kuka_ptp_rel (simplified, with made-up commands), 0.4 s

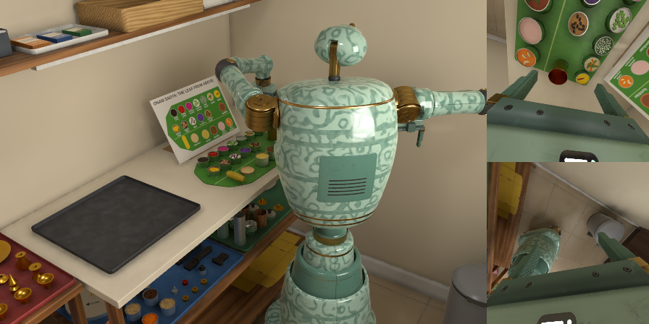R joints 36 87 -44 128 107 -95 69, 339 -389 92, 0 0 -100, 0 -100 0, 110. L joints 112 22 -115 68 133 -84 32, 619 164 176, 9 -5 -99, 55 84 1, 110. Torso joints 303. Base. Camera -1391 404 994, 88 -6 -47, -8 -100 -3

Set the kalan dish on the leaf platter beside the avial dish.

R: PTP_REL {A1 0.01, A2 -0.01, A3 0.01, A4 0.03, A5 0.00, A6 -0.04, A7 0.05}
L: PTP_REL {A1 2.31, A2 -1.46, A3 -0.97, A4 1.14, A5 5.17, A6 -6.61, A7 4.36}
